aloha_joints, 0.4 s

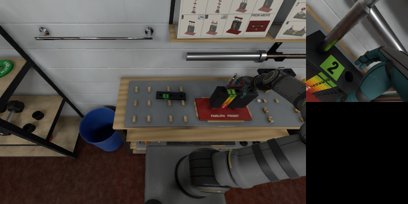R joints 93 38 60 105 -20 25 -31, 447 -288 225, -1 -5 -100, 100 -4 0, 69, tips 13 -1 104, 18 79 106, 4 80 105. Torso joints 589. Base. Head 0 57. Camera 10 157 787, 54 0 -84, 0 -100 0
[1.625, 0.657, 1.039, 1.827, -0.345, 0.431, -0.541, 0.85, 0.013, -0.001, 0.104, 0.018, 0.079, 0.106, 0.004, 0.080, 0.105, 0.589, 0.000, 0.000, 0.000, 0.001, 0.998]

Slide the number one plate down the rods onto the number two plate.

[1.972, 0.596, 1.285, 1.993, -0.301, 0.466, -0.628, 0.85, 0.013, -0.002, 0.104, 0.018, 0.079, 0.106, 0.004, 0.080, 0.105, 0.589, 0.000, 0.000, 0.000, 0.001, 0.998]
